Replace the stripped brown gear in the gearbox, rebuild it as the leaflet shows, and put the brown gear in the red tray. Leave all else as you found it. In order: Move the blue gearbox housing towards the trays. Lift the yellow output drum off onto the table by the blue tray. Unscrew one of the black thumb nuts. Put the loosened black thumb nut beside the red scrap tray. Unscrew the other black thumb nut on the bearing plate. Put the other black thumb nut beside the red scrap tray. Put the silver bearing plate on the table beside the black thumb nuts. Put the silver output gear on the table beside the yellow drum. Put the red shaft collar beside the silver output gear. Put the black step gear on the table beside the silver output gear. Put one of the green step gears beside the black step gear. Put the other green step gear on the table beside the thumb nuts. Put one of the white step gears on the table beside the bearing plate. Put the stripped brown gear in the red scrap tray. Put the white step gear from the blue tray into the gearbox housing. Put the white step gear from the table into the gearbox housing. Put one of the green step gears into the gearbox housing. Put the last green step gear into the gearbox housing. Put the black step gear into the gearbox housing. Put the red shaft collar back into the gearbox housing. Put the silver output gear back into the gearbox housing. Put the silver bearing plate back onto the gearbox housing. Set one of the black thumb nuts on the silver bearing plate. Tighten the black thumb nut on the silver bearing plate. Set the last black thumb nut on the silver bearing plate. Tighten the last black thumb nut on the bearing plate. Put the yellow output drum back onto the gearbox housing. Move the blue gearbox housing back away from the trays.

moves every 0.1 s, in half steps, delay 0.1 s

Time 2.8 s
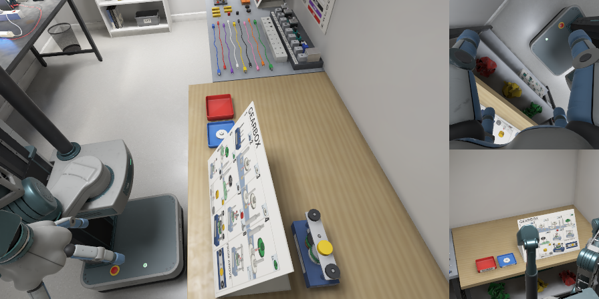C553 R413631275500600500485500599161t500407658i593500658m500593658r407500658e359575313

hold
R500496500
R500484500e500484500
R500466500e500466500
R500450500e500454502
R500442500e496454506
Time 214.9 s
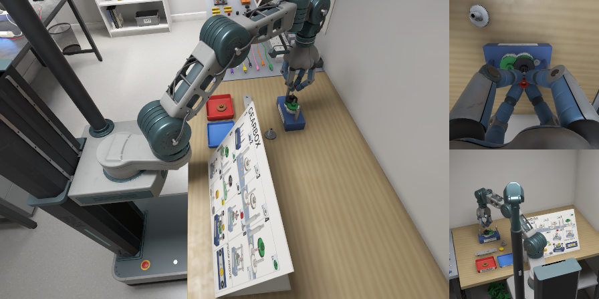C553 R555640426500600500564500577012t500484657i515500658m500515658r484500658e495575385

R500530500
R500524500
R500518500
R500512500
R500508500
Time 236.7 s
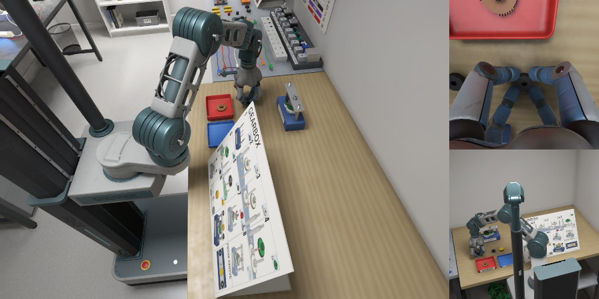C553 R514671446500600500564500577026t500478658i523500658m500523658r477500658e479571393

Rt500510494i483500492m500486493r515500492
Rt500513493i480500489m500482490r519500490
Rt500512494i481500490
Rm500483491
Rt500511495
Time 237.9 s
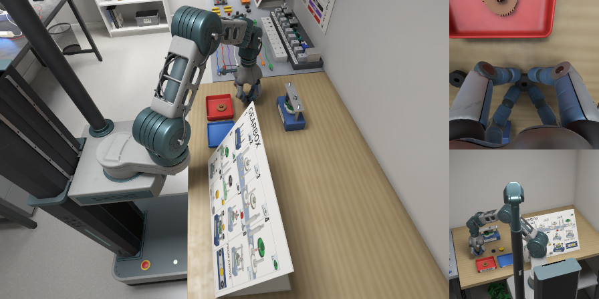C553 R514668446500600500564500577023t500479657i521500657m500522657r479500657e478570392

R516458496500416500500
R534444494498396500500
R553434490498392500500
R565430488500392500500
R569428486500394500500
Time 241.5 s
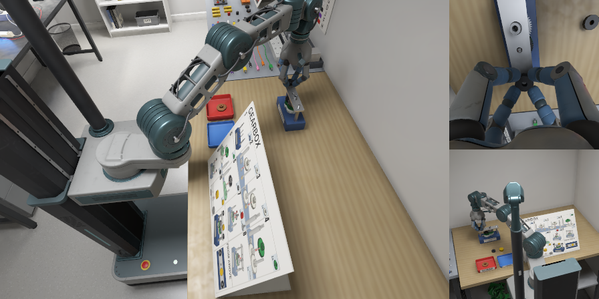C553 R553643438500600500433500574023t500479657i521500657m500522656r479500657e497582393

R500502502500612500500
R500502502500612500500
R500500500500612500500
R502502500500612500500
R502502500500612500500
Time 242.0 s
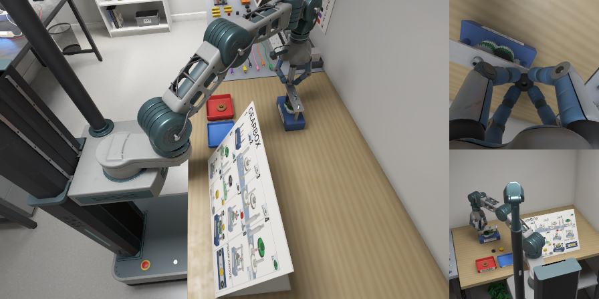C553 R553643438500600500529500596023t500479657i521500657m500522657r479500657e496580394

R502500500500610500500
R502500500500610500500
R502500500500612500500
R502500500500612500500
R502500500500612500500
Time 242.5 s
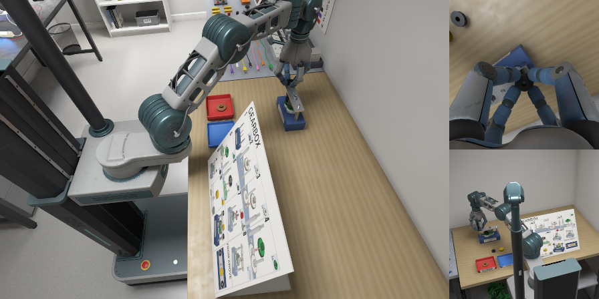C553 R553643438500600500599500516023t500479657i521500657m500521656r479500657e496578395

R500500500500612500500e498496500
R500500500500612500500
R500500500500612500500t500510496i481500490
R500500500500612498500
R500500500500612498500
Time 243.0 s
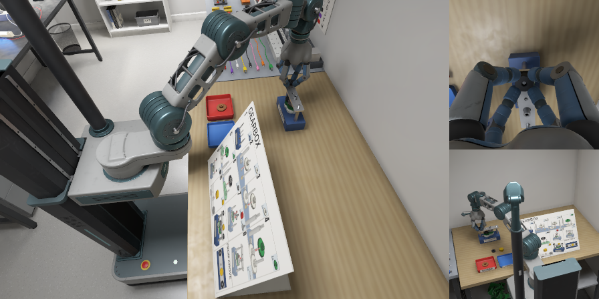C553 R553644438500600500565500424024t500479657i521500657m500521656r479500657e495576396

R500500498500612500500
R500500500500610500500
R500500500500610500500
R500500500500606500500t500508497i485500493m500488495r514500494e498498502
R500500500500568500500t500503499i495500498m500496498r505500498
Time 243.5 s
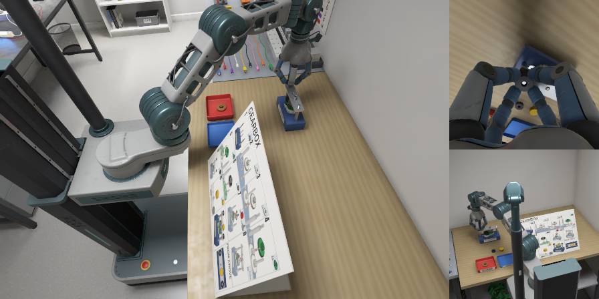C553 R553644438500600500470500405024t500479657i521500657m500522656r479500657e493574398

Rt500499500i501500500m500501500r499500500
R500500500500504500500t500497500i503500500m500503500r497500500
Rt500496500i504500500m500504500r496500500
hold
Rt500497500m500501500
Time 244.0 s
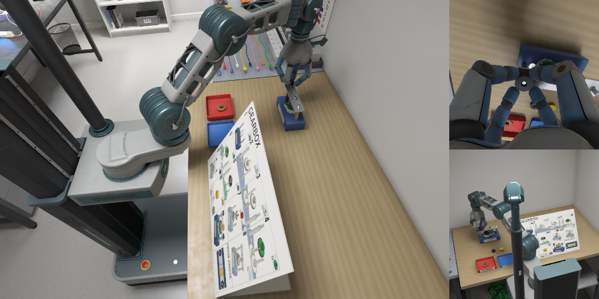C553 R554644438500600500451500413031t500475658i525500658m500525657r475500657e494574398

hold
R500500500500492500500i501500500m500500501
R500500500500454500500
R500500500500414500500
R500500500500392500500m500501500
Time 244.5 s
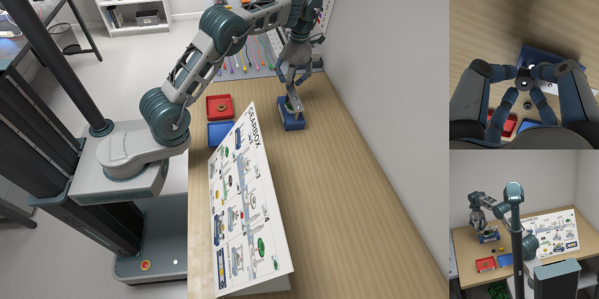C553 R553644438500600500471500404034t500473658i527500658m500526658r474500658e494574398

R500500498500388500500
R500500500500388500500
R500500500500388500500
R500500500500388500500
R500500498500388500500
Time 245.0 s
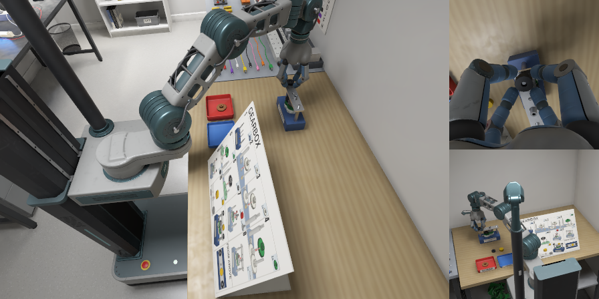C553 R553644438500600500567500426035t500473658i527500658m500527658r474500658e495576397

R500500498500390500500e505512491
R500500500500390500500
R500500500500388500500
R500498500500388500500
R500500500500388500500
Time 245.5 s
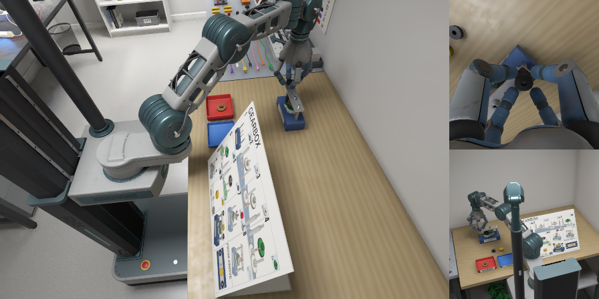C553 R553644438500600500598500518035t500473658i527500658m500527658r474500658e495578395

R500500500500388500500
R500500500500388500500
R498500500498390500500
R500500498498390500500e504516500
R500500500500388500500
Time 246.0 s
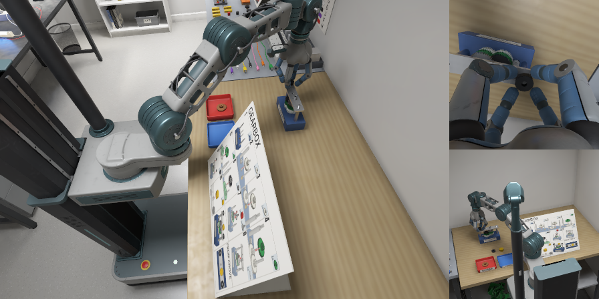C553 R553644438500600500545500589035t500473658i527500658m500527658r474500658e496579394

R500500500500388500500
R500500500500388500500
R500500502500388500500
R500500500500390500500
R500500500500390500500
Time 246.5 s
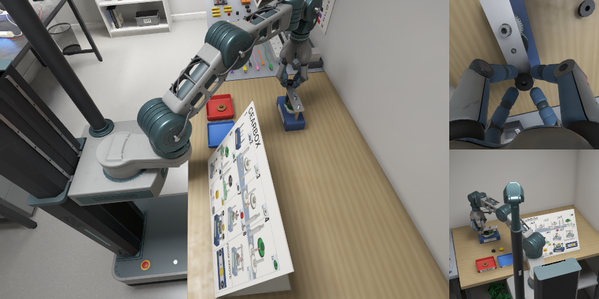C553 R553644438500600500447500585035t500473658i527500658m500527658r474500658e497581393

R500500500500388500500e498498500
R500500500500388500500
R498500500500396500500
R500500498500434500500
hold
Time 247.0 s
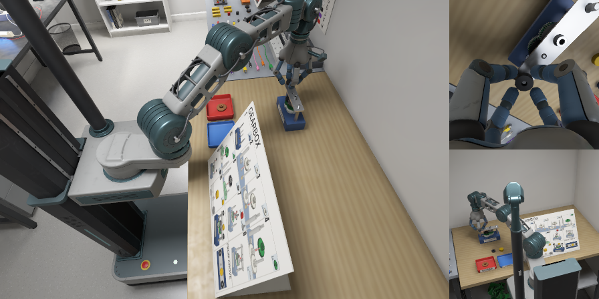C553 R553644438500600500400500495035t500473658i527500658m500527658r474500658e497582393

R500500500500496500500
hold
R500500500t500505500i494500500m500495500r505500500
hold
Rt500505500i494500500m500495500r505500500
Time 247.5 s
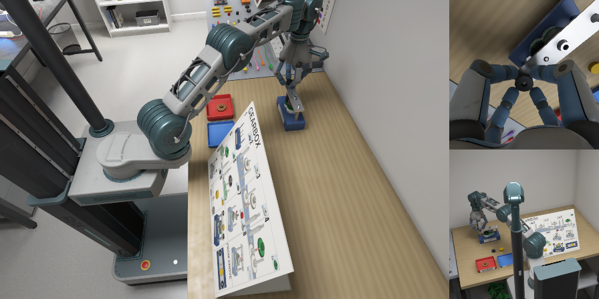C553 R553644438500600500400500490031t500475658i524500658m500525658r475500658e497583393

Rt500505500i499500500m500495500r505500500
Rt500503499i495500498m500496498r504500498
Rt500507496i488500494m500489494r511500494
Rt500510494i482500491m500484491r516500491
Rt500508496i486500493m500487494r513500494
R500498500500508500500
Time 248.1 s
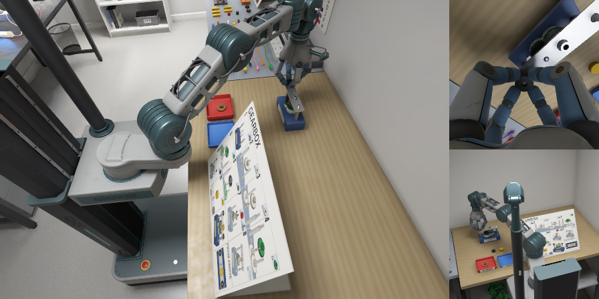C553 R553644438500600500400500490024t500479657i521500657m500522657r479500657e497583393

R500498500500546500500
R500498500500586500500
R500498500500606498500t500508496i486500493m500487494r513500494
R500498500500612498500t500509496i484500492m500485493r515500493
R500498500500612500500t500511495i482500491m500483492r517500492
